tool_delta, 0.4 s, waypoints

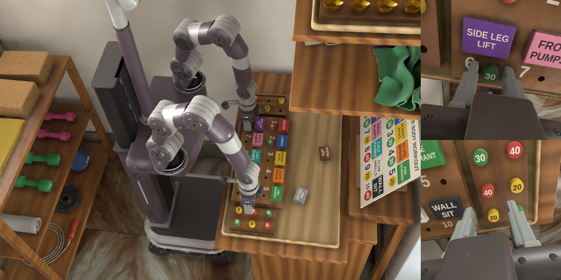R -19 1568 828, -1 100 1, -17 1 -99, 47. L -7 1619 1228, -1 100 0, -17 0 -99, 36. Base. Camera 2443, -8 81 58, 99 10 0

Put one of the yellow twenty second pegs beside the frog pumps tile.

R500500500 L500500496500500500500 B500500500
